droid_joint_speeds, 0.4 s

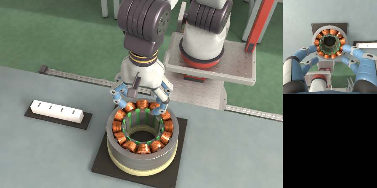R joints 16 11 100 0 67 75, 771 -133 259, 3 0 -100, -1 -100 0, 64, tips 19 -40 141, 18 40 141, -18 40 141, -18 -40 141. Torso joints 380. Base. Camera 1202 -41 856, -60 -13 -79, -23 97 1

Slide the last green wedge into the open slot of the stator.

[-0.02, 0.08, -0.19, 0.00, 0.11, 0.02, 0.50, 0.000, -0.001, 0.000, 0.000, 0.000, 0.000, 0.000, 0.000, 0.000, 0.000, 0.000, 0.000, 0.000, 0.000, 0.000, 0.000]
